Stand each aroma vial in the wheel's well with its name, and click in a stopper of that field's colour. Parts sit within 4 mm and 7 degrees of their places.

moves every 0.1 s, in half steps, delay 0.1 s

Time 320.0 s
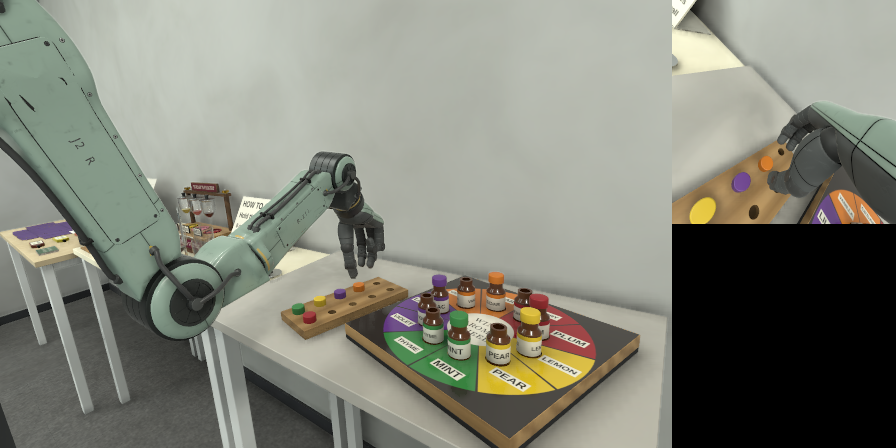C514 R506577452500600500546500589048t520522648i531589650m508589650r487549580e445546360

R500514500
R500508497
hold
hold
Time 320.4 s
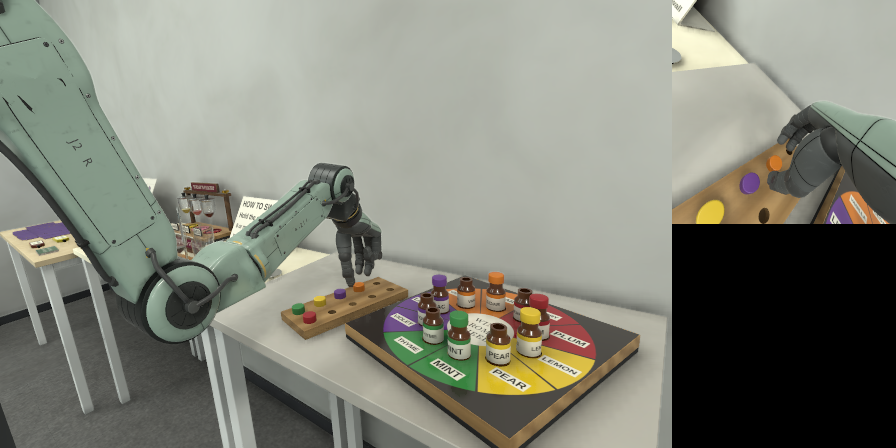C514 R506581452499600500546500589048t520522648i531589650m508589650r487549580e444547359

hold
R502500501
Rt500501500i500499500m500498500
R500510500t500504500i500495500m500495500
R500520500m500495500
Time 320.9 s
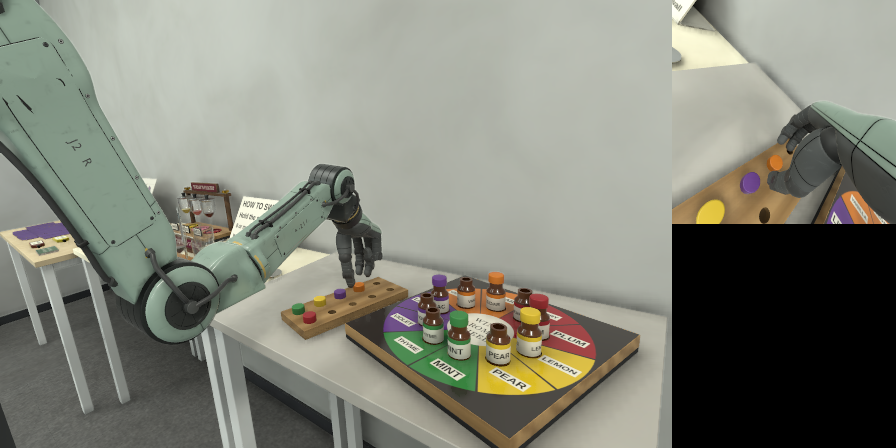C514 R506581452499600500546500589046t520523648i531589650m508588650r487549580e443547359

R500524500t500504500i500495500m500495500
R500522500t499503500i500495500m500495500
R501514498t499503500i500495500m500495500
Rt500503500i500495500m500495500
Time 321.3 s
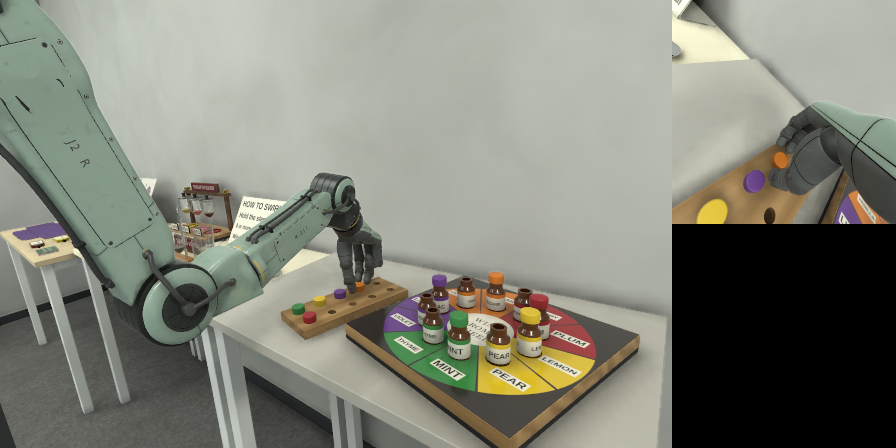C514 R506586452499600500546500589036t520527648i531583650m508582650r487549580e443547358

Rt500504500i500495500m500495500
Ri500495500m500495500
Rt500504500i500495500m500495500
Rt500504500i500495500m500495500
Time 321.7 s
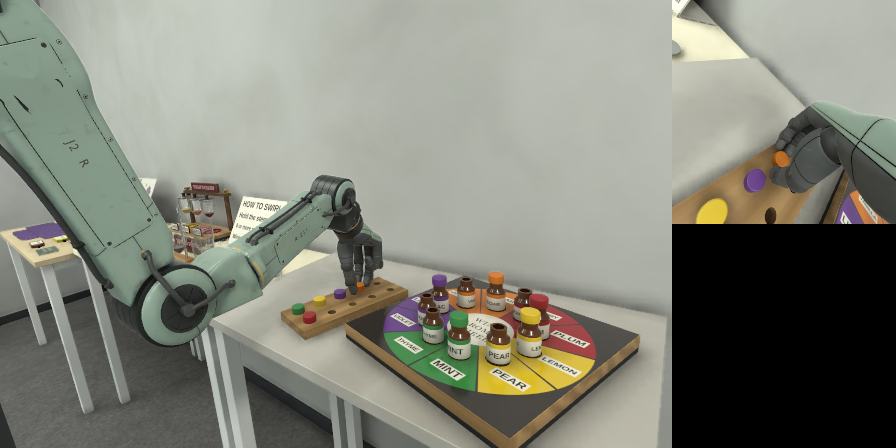C514 R506586452499600500546500589026t519531648i531576650m508576650r487549580e443547358

Rt500504500i500495500m500495500
Rt500499500i500495500m500500499
Ri500494500m500501499
Rt501514497i499495498m500493497r500500498
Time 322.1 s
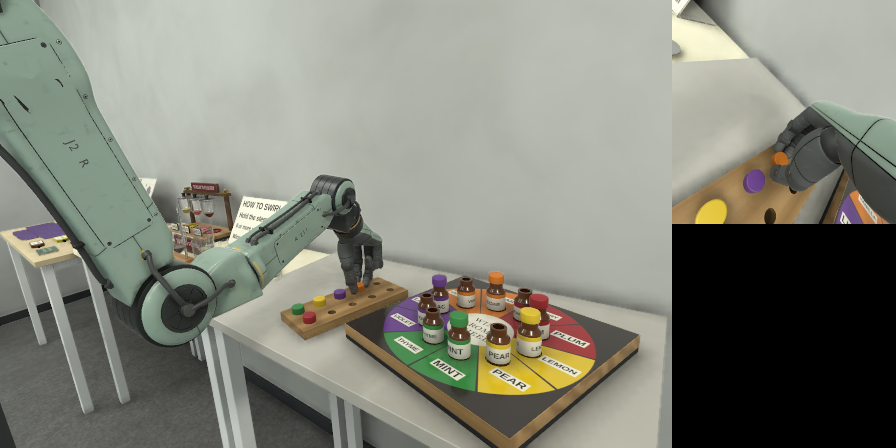C514 R506586452500600500546500589020t520532649i531571650m508572650r487549580e443547358

Rt503529491i498490495m499487495r500500496
Rt504533489i497488494m499485494
Rt502525492i498489496m499488495r500500496
Rr500500497
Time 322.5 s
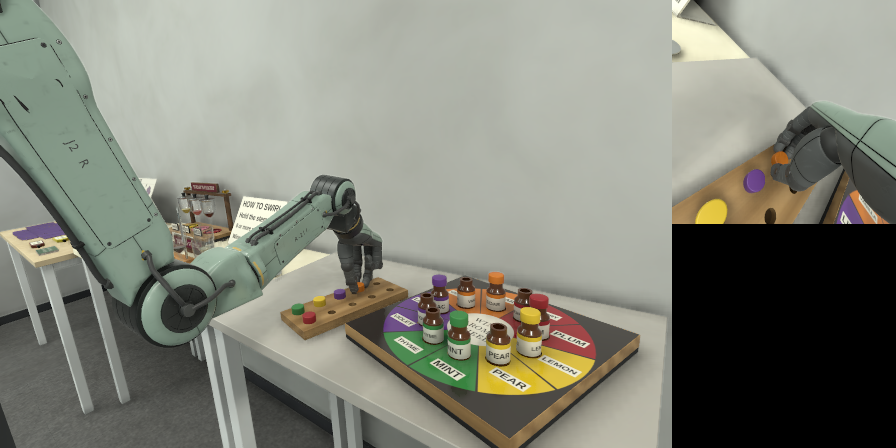C514 R506586452499600500546500589016t520535648i531570650m508571649r487549576e443547358

Rr500500497
Rr500501497
R499500502
R499488502r500501497
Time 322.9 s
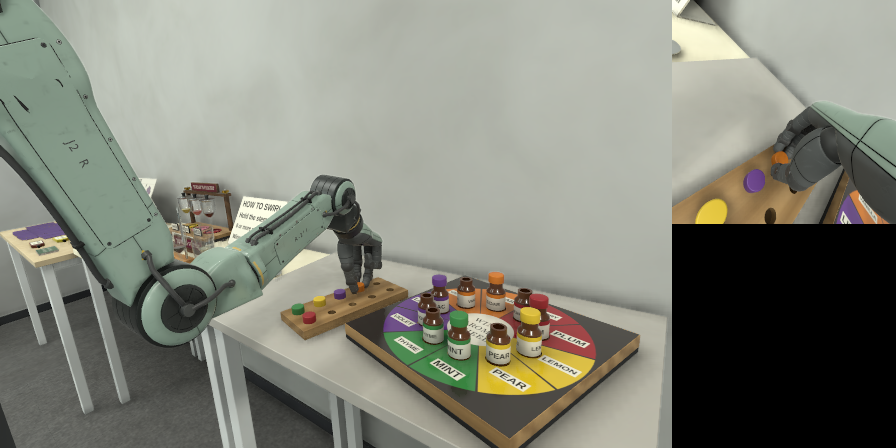C514 R506586452499600500546500589016t520535648i531570650m508571649r487549572e443547358

R501472498
R515448492500502500500r500501497
R533434481500504500500
R558444463500510500500t502526492i497488496m499487495r500501498
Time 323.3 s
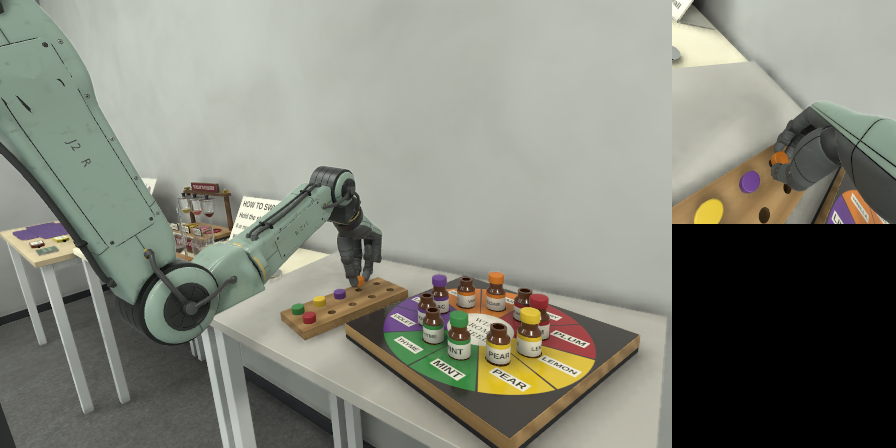C514 R507580451500600500547500589016t520535648i531570650m508571649r487550569e444546359

R577464448500514500500t503529490i497486495m499485494r500501499
R585474444500516500500t503531489i497485494m499485493
R588476444498516499500t503532488i497484493m500484492
R587476443498516499500t503534487m500483491
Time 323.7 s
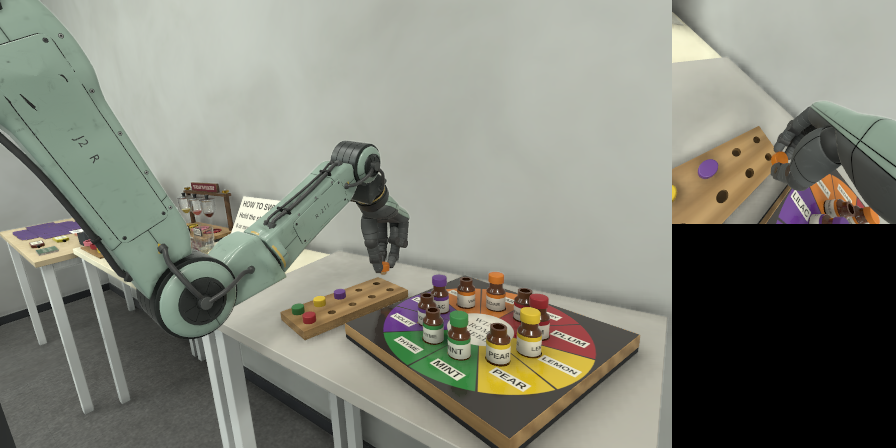C514 R522571441500600501555500584016t520535648i531570650m507571650r486552567e451545359

R587474443500516500500m500483492
R588476444500516500500
R588478444498516499500
R580482448498516499500
